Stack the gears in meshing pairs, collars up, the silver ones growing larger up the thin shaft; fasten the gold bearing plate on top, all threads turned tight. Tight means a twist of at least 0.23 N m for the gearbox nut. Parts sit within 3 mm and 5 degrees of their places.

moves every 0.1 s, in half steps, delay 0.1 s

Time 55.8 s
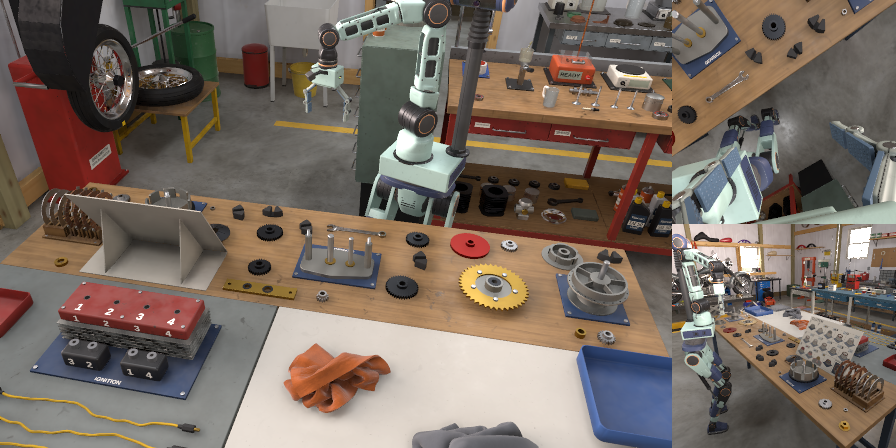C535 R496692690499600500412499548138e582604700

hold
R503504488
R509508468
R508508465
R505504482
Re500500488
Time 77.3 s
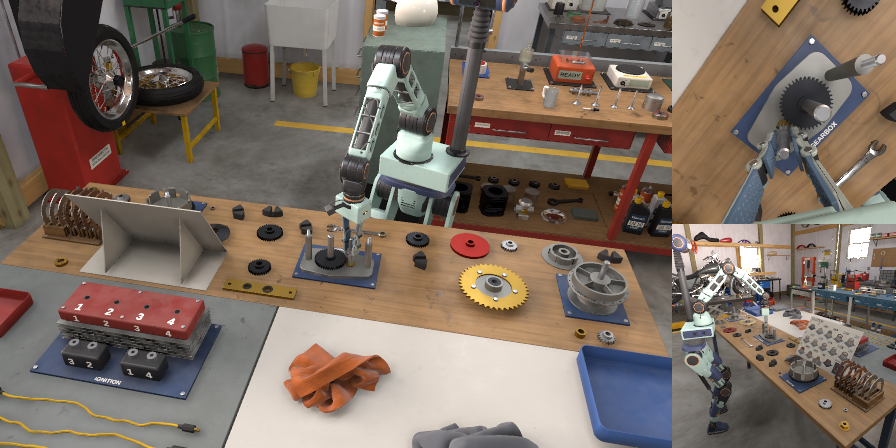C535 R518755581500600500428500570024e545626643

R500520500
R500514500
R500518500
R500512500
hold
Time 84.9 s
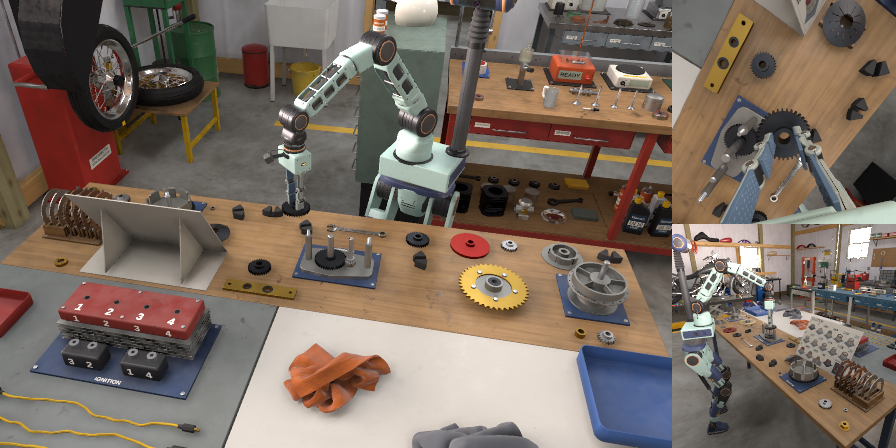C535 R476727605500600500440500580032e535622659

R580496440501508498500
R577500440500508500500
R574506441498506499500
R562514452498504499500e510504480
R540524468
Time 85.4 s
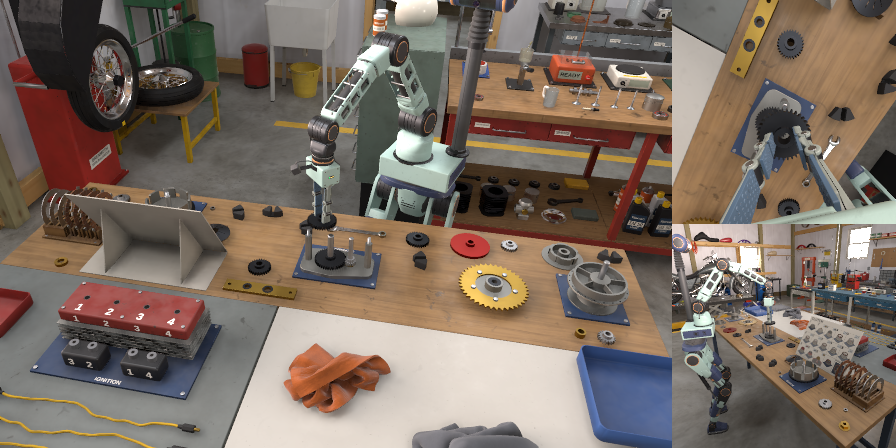C535 R499729586500600500446500584032e544621652

R518522488
R507510497
hold
hold
hold
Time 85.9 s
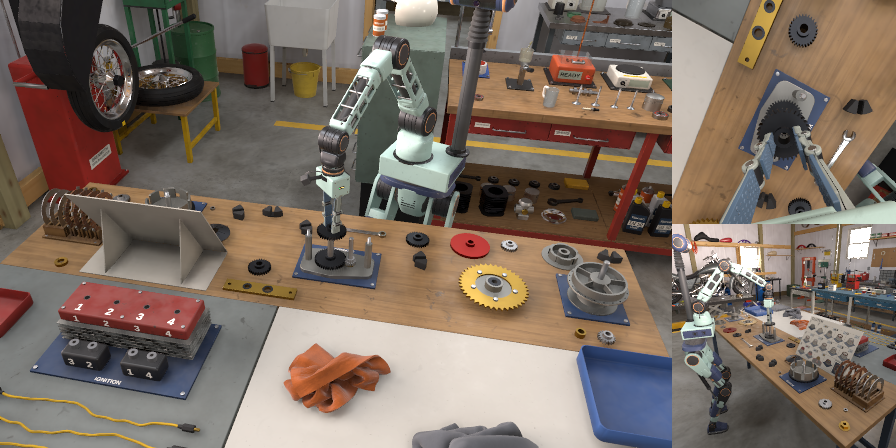C535 R503733583500600500447500585032e544622650

hold
R500498500
R497502501
R497506501
R497506501
R500506500502500501500
R500506500
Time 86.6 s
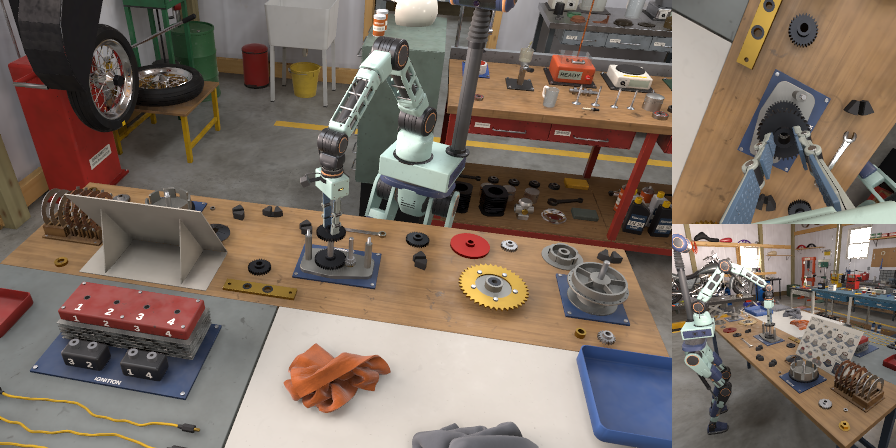C535 R502734583501600500447500585032e543623650

R502508501
R502508501
R500504500
hold
hold
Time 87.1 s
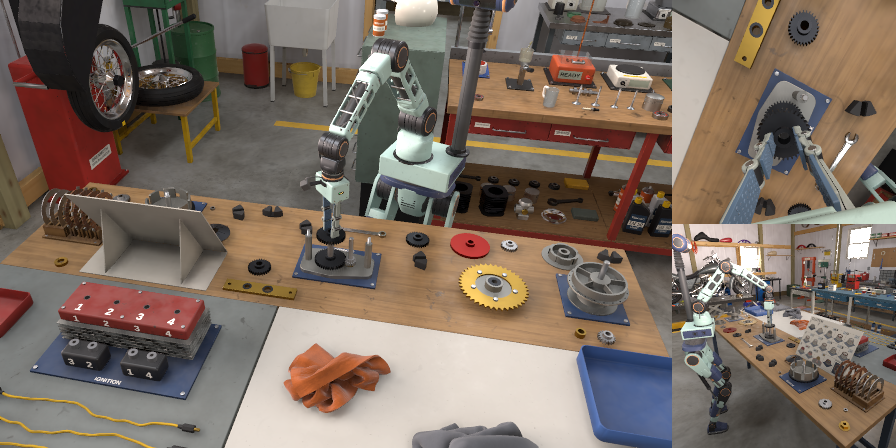C535 R502737583500600501447500585032e543624648

hold
hold
R502528501
R502560501
R500574500
R502568501
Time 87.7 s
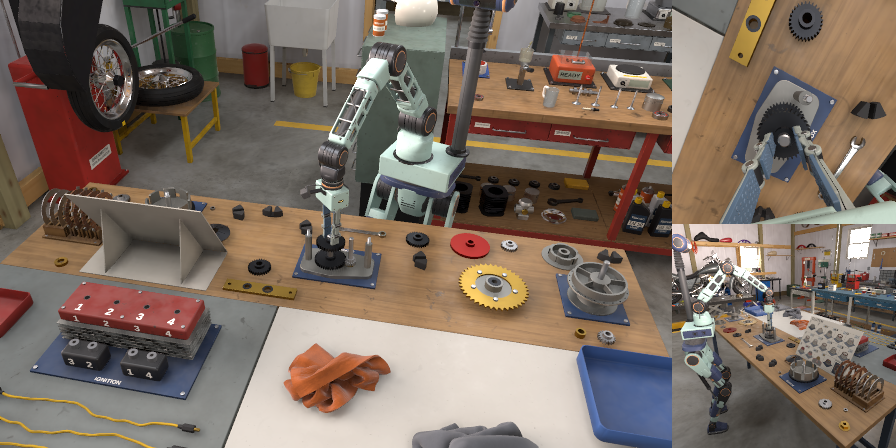C535 R502746583500600501447499585032e541626646

R502546501
R502524501497500501500
hold
hold
R500496500
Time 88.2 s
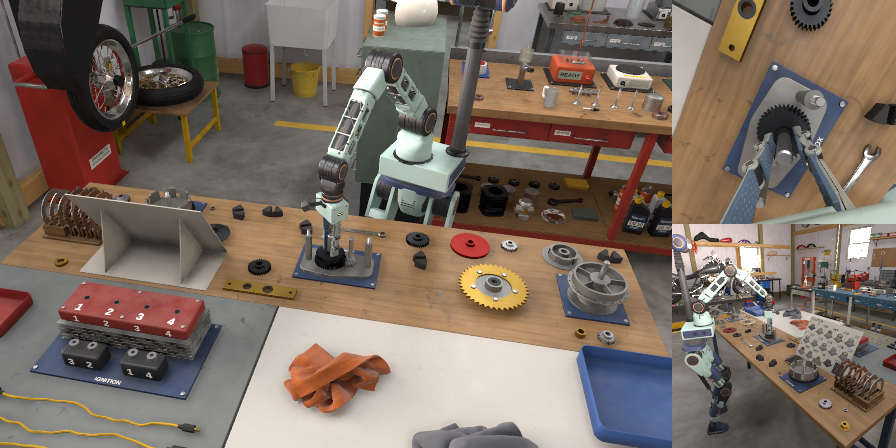C535 R502756583500600499447500585032e539630643

hold
R500500500500500500516
hold
hold
hold
hold
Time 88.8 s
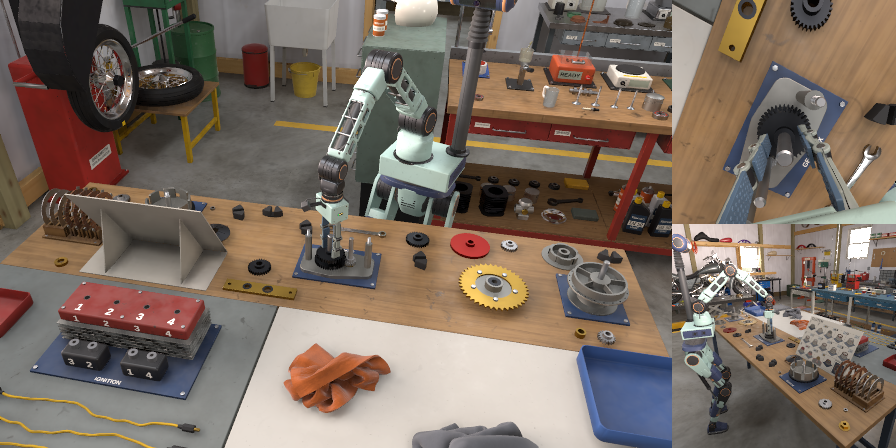C535 R502756583500600499447500585048e539630642

hold
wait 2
R500478500
R500456500
R500430500
R503416499
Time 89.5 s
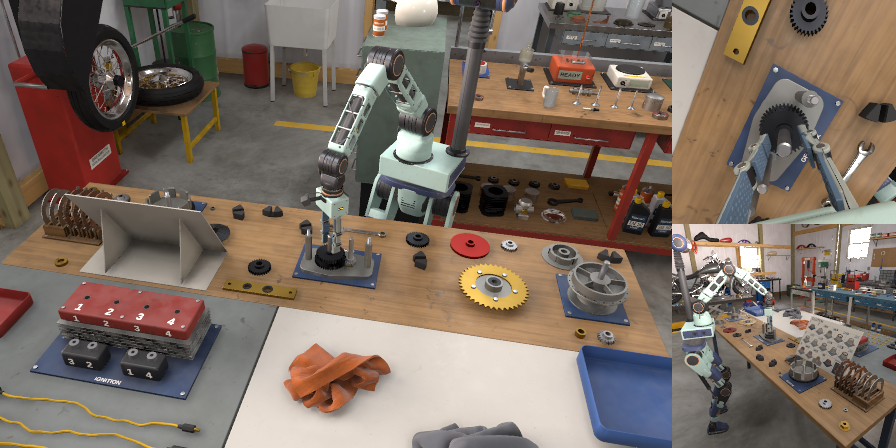C535 R502747583500600499447500585049e541626646

R514414485503500499500
R528426468503500499493
R545454448
R559480436
R567496427
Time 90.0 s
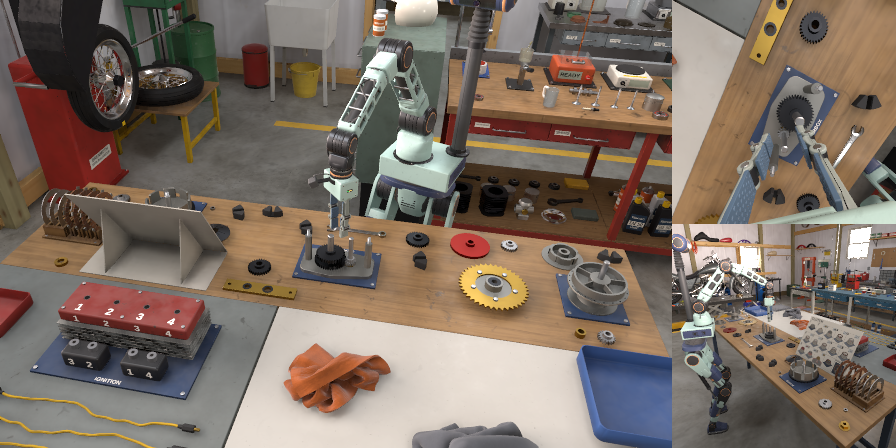C535 R512730573500600500447500585042e548624645

R568500425
R567500427
R567500427
R568502425
R570502426
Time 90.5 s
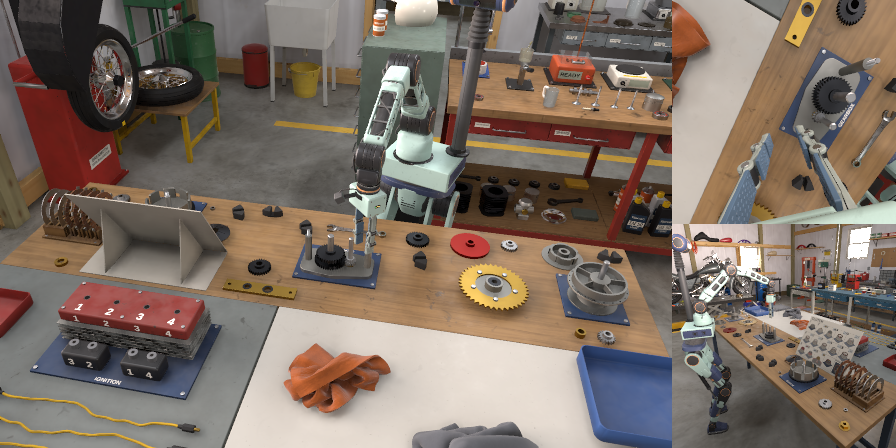C535 R530730553500600501447499585042e554632632

R568500425
R567500427
R566500428
R564500432497500501500
R550500445
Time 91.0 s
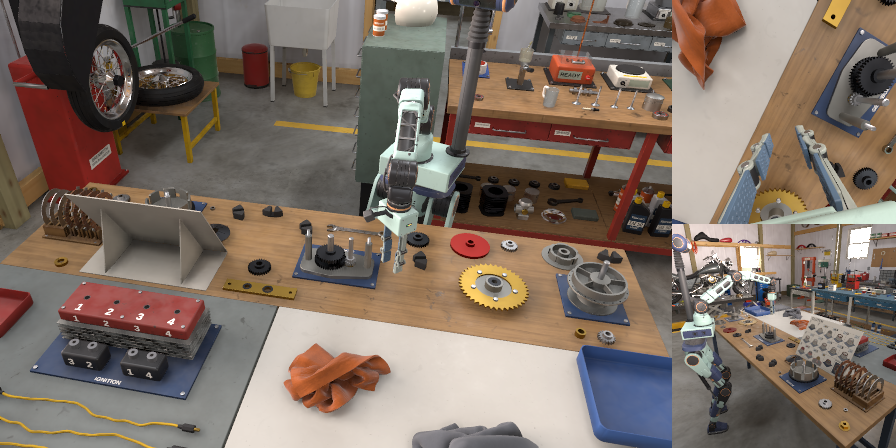C535 R549730533500600501447499585042e562646619

R535500461
R518500480
hold
R500500500
hold
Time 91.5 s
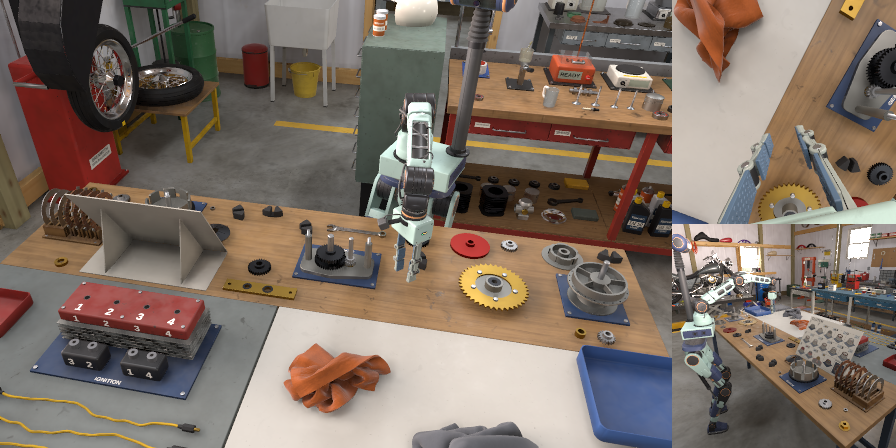C535 R554730528500600500447500585042e564651615

hold
B500502501
B499505503
B499509504
B498512506
B497515508
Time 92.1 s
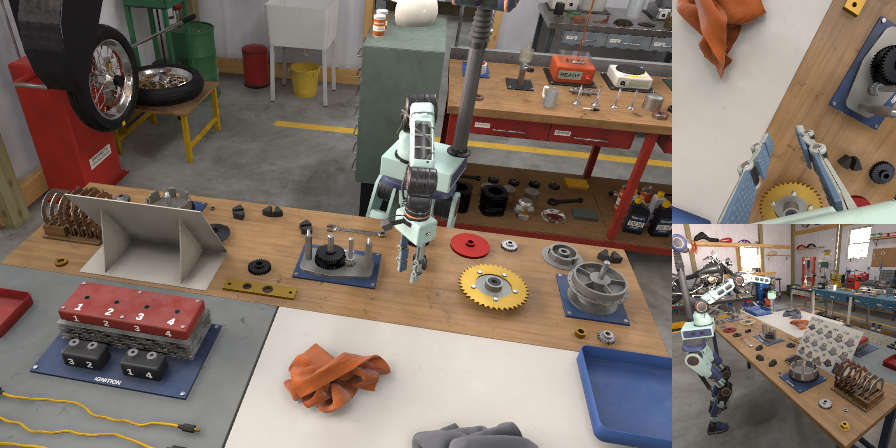C535 R558730527500600500446500584042e568651614

R500500500 B497519510
B497522511
B496525513
B495528515
B495530516
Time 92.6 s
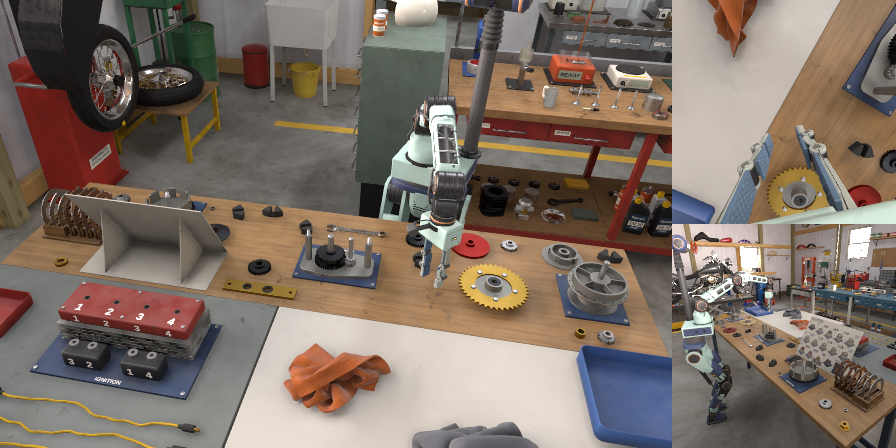C535 R574731523500600500443500582042e580651610

B495532516
B494534517
B494535518
B494536519
B494538520
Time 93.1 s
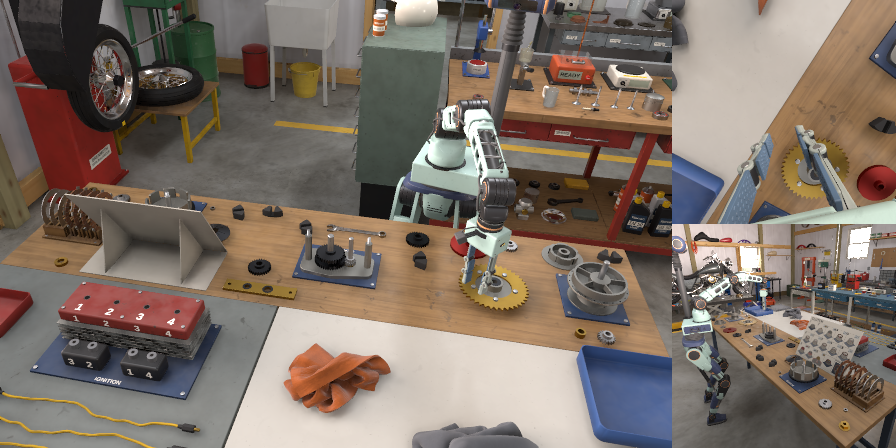C535 R606730516500600500437500578042e608651603

B494538520
B493539520
B493539520
B493538520
B494537520
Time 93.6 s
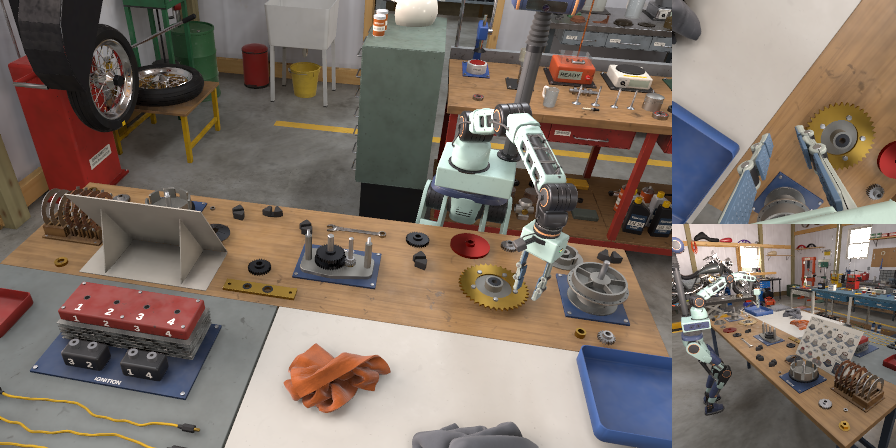C535 R640730512500600500432500573042e636651599

B494536519
B494535518
B494533517
B495532516
B496529515
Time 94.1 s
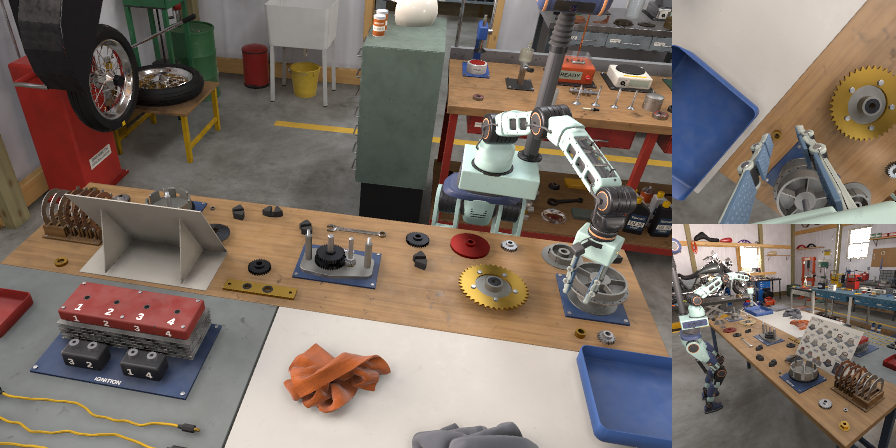C535 R671730511500600500427500568042e661651597

B496526514
B496524513
B496521511
B497518509
B498514507
